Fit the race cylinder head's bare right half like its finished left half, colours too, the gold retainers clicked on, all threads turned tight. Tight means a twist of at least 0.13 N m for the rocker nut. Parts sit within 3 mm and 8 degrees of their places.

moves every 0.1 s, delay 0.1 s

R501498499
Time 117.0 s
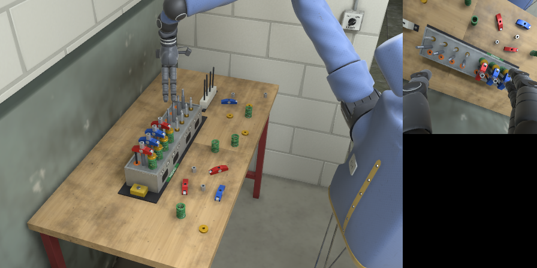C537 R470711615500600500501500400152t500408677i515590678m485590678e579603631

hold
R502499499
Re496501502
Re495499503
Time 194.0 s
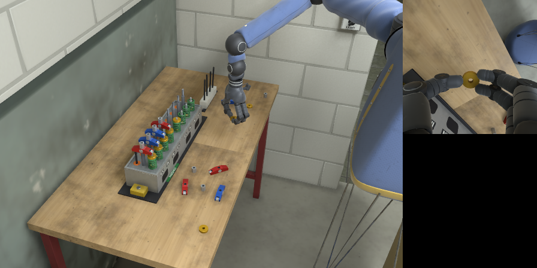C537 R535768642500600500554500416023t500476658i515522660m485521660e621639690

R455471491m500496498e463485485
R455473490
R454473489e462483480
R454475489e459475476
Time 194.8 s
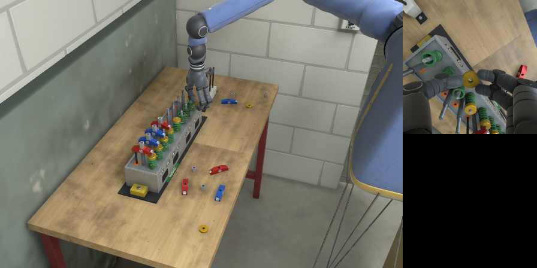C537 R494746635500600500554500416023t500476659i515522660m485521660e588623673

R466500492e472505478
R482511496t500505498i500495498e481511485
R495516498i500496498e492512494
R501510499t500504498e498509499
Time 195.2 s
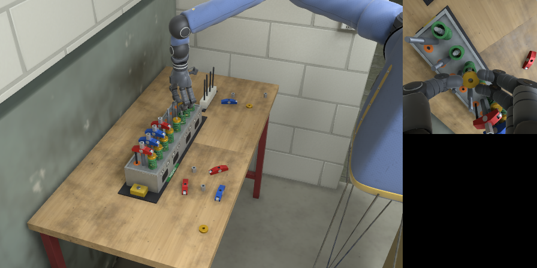C537 R479745632501600500554499416023t500476659i515522660m485521660e577624664

hold
hold
hold
R500502498
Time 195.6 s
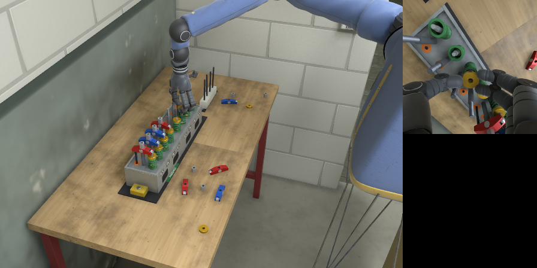C537 R479749632500600500554500416023t500476658i515522660m485521660e576626664

R500506498501500500500
R501507499
R501505499
R501502499
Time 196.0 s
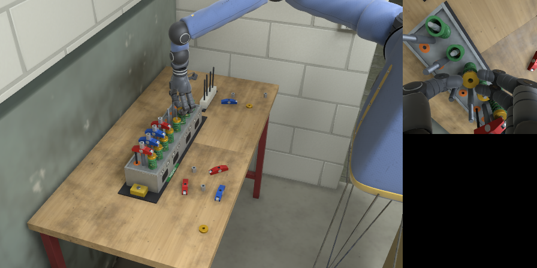C537 R479752632500600501554501416023t500476658i515522660m485521660e576627664

hold
hold
R501502498
R501505498t500503499i500497499m500497498
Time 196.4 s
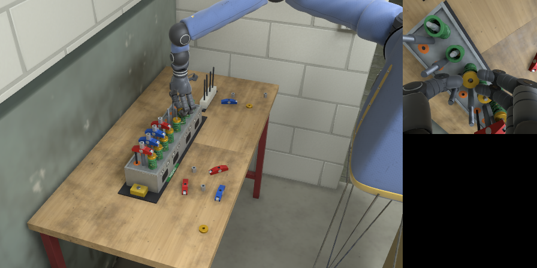C537 R479753632500600501554501416023t500476658i515522660m485521660e576628664

R501505499
R500503499t500502499i500498499m500498499
Rt500501500i500499500m500499500
R501500498t500499500i500501500m500501500
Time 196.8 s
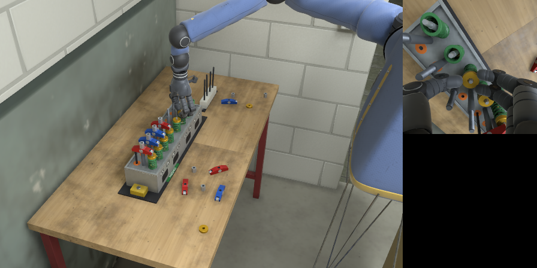C537 R479755632500600501554501416024t500475659i515522660m485521660e575629664

Rt500498500i500502500m500502500
R501499499t500497500i500503500m500504500
Rt500497500i500503500
hold
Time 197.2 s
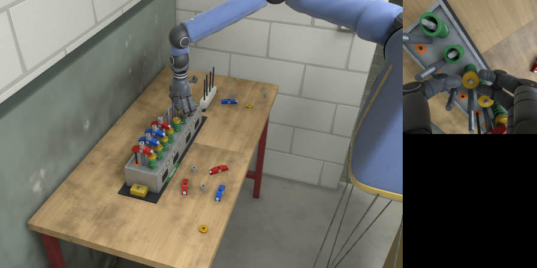C537 R479755632500600501554501416029t500473659i515525660m485524660e575629664

Rt500499500m500502500
Ri500501500m500502500
R501497499
R501496499t500506500i500495500m500495500
R501496499
Ri500495500
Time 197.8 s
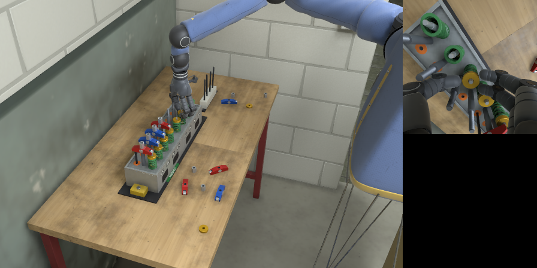C537 R479755633500600501554501416031t500472659i515526660m485526660e576629664

Rt500498500i500495500m500495500
Rt500502498i500496498m500496498
Rt500511494i500490495m500490495
Rt500520489i500485491m500485491
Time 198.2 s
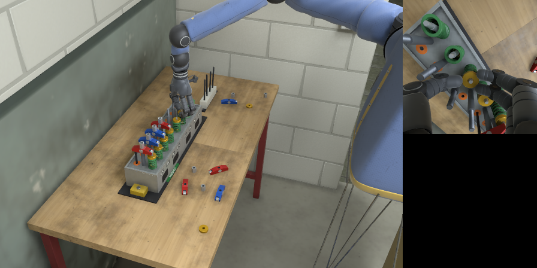C537 R479755632500600501554501416024t500475659i515521661m485521661e576629664

Rt500521488i500483490m500483490
R500499499t500523488i500481490m500480490
R500502499t500522487
R501506499i500480489m500480489
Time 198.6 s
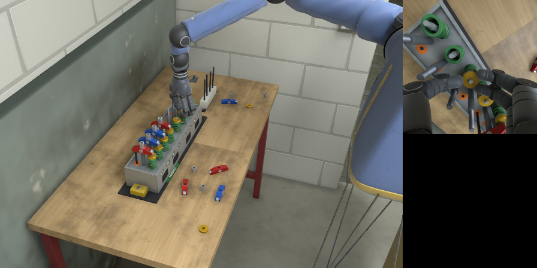C537 R479755633500600501554501416022t500477658i515521661m485521661e576629664

R501510499
R501513499
R500514499
R500516499
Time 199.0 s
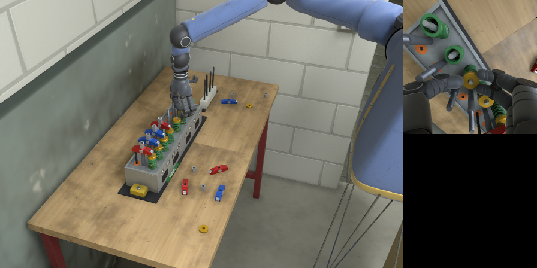C537 R479755633500600501554501416022t500477657i515521660m485522661e575630664

hold
hold
R501509498
R501504498
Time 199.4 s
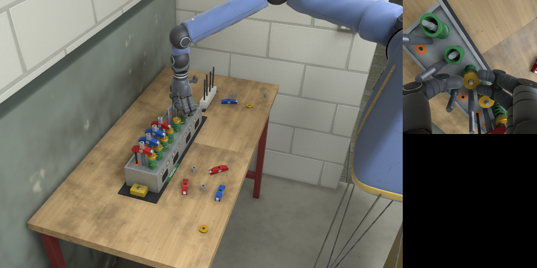C537 R479756633500600501554501416022t500477656i515522659m485522660e575630663

R501499498
R500496498
R500495498
R500495498
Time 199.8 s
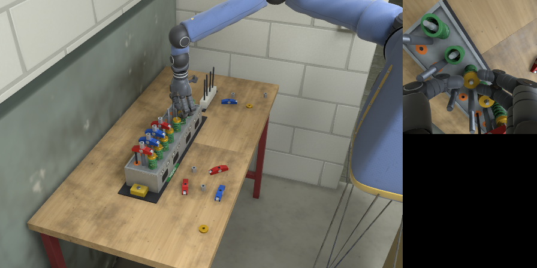C537 R479755633500600501554500416022t500478657i515522660m485522661e575630664

R500495498
hold
R500495498
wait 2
R500497498
R500499498t500516491i500484492m500483491
Rt500506497i500494497m500494497
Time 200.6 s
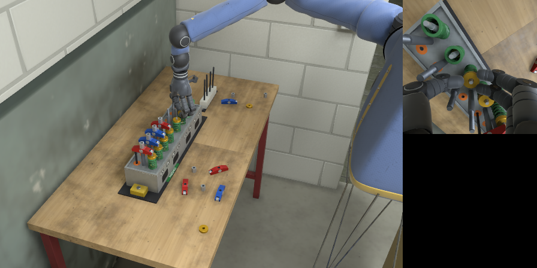C537 R479755633500600501554501416021t500478658i515521661m485522662e576630664

Rt500499500i500501500m500501500
Rt500498500i500502500m500502500
Rt500496500i500504500m500504500
Rt500496500i500504500m500504500
hold
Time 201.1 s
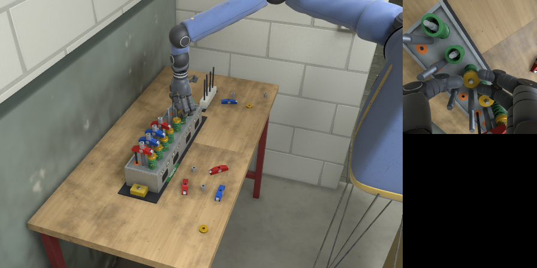C537 R479755633500600501554501416025t500476658i515523661m485524662e576630664

Rt500499500
R502497499t500497500i500503499m500503499
R502488499t500497501m500502499e500494500
R502477499t500498501m500501499e501487500
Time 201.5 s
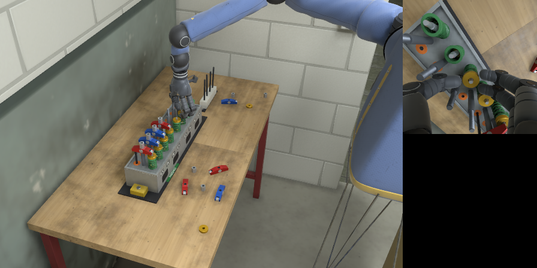C537 R479754633500600501554501416033t500472658i515527660m485528661e576630664

R506466503m500500499e506481504
R513462509e512469507
R526473520e524473516
R538493530e532491523
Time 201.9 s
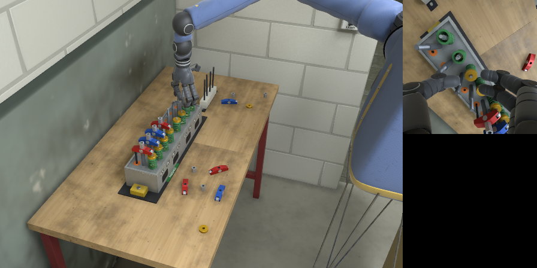C537 R483741636499600501554501416035t500470659i515529660m485528660e580619666

R542507534e537505527
R542511535e538507526
R541515533e536509523
R541516532e536509521
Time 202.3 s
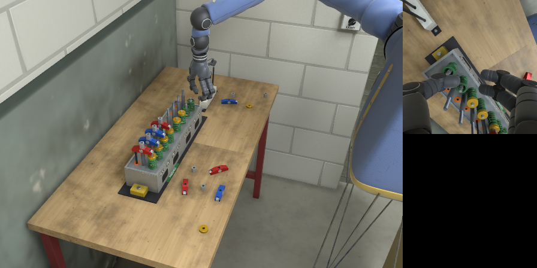C537 R501744651500600501554501416035t500471659i515529660m485528660e596617677

R540516531e538515521
R540517531e539518520
R540519531
R539519532
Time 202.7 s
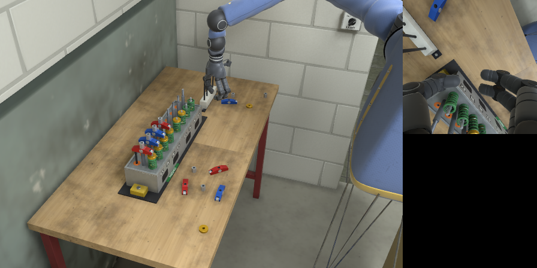C537 R519752665500600501554501416035t500471659i515529660m485528660e614622687

R539520532
R539521531
R539521531e533509510
R539521530
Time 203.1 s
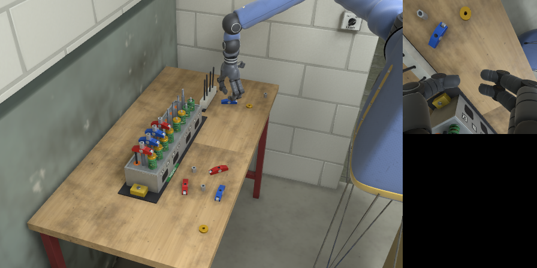C537 R534761677500600501554500416035t500471659i515529660m485528660e631628693

R538522530
R539524531
R537522530
R535522527
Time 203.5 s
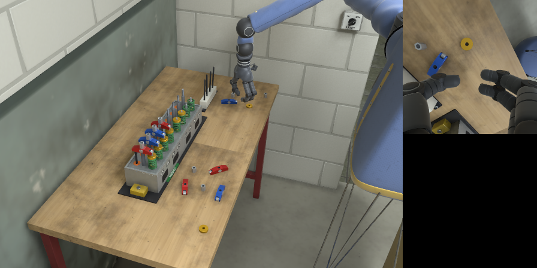C537 R553773693500600501554500416035t500471659i515529660m485528660e645632696

R526518521500501500500e516507502
R517513513e507504500
R508505505
hold
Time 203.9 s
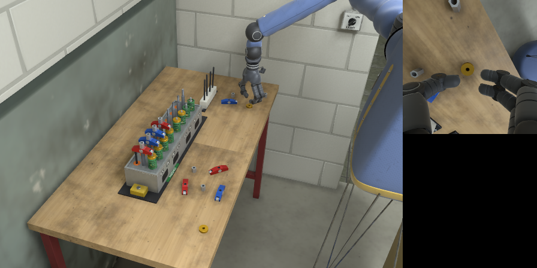C537 R563780701501600500553500415035t500471659i515529660m485528660e654635697

hold
hold
R501506500
R501515502500499501500
